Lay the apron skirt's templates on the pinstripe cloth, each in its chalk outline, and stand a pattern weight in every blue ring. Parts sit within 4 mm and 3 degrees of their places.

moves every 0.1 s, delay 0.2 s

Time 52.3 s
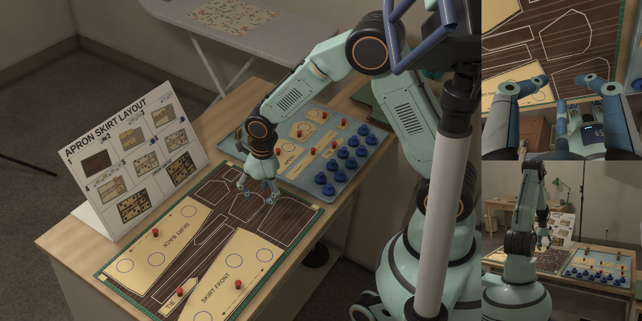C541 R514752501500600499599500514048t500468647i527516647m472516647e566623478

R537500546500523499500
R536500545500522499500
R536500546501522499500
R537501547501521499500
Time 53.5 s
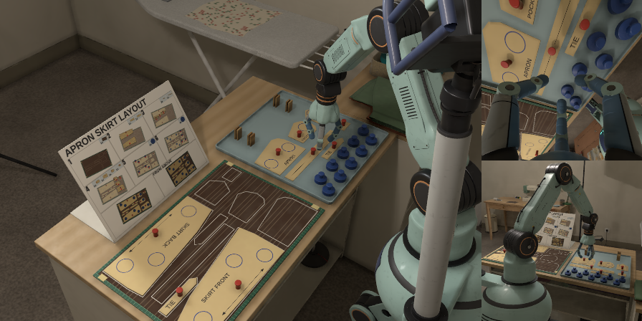C541 R564754562500600499571500429048t500468647i527516647m472516647e584629505

R521513526500505499500
R515513519
R510512512501501500500
R505510507
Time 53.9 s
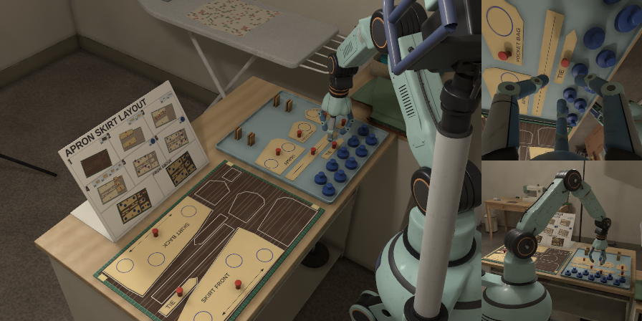C541 R575759577500600499562499422048t500468647i527516647m472516647e588636515

R502508503
hold
hold
hold
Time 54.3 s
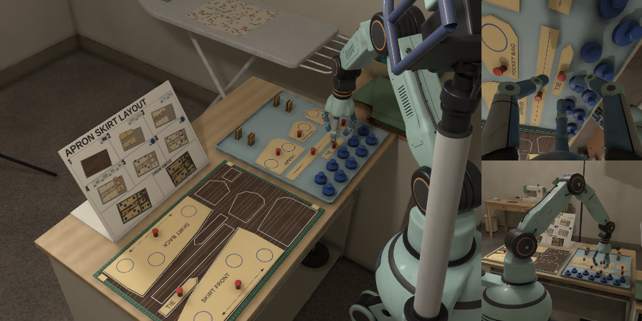C541 R578763580500600499561500421048t500468647i527516647m472516647e589639519

hold
hold
R500506500t500506500i495497500m505497500
R500512500501500500500
R500516500t500506500
